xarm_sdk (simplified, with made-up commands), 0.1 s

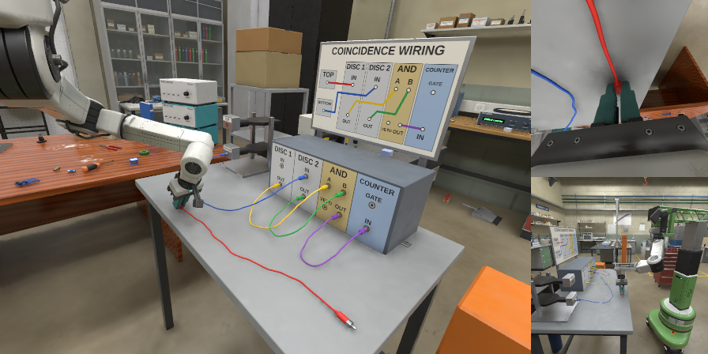R 704 119 18, 10 53 -84, -98 19 0, 11. Base. Camera 187 -531 457, 79 48 -39, 54 -84 5
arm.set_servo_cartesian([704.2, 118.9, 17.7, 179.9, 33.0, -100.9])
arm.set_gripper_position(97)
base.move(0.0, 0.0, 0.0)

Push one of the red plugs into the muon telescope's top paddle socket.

arm.set_servo_cartesian([710.1, 118.7, 28.3, 179.9, 33.0, -101.9])
arm.set_gripper_position(3)
base.move(0.1, 0.0, 0.0)
